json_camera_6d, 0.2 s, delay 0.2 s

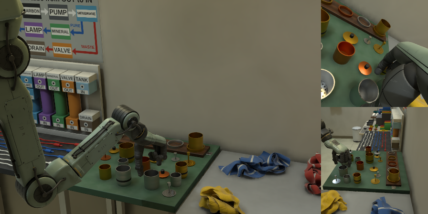R -37 209 1732, 4 93 36, 66 -29 70, 50, tips 20 9 148, 19 103 150, 8 52 89, -13 48 80. Base. Camera 895, -4 -93 -36
{"arm": {"position": [-0.037, 0.209, 1.732], "rotation": [-0.754, -0.209, 0.622, 0.656, -0.291, 0.697], "gripper": 0.050, "thumb": [0.020, 0.009, 0.148], "index": [0.019, 0.103, 0.150], "middle": [0.008, 0.052, 0.089], "ring": [-0.013, 0.048, 0.080]}, "base": [0.000, 0.000, 0.000]}

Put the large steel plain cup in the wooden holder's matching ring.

{"arm": {"position": [-0.035, 0.229, 1.737], "rotation": [-0.748, -0.212, 0.629, 0.662, -0.289, 0.691], "gripper": 0.040, "thumb": [0.020, 0.016, 0.148], "index": [0.019, 0.097, 0.150], "middle": [0.008, 0.053, 0.089], "ring": [-0.014, 0.049, 0.079]}, "base": [0.000, 0.000, 0.000]}
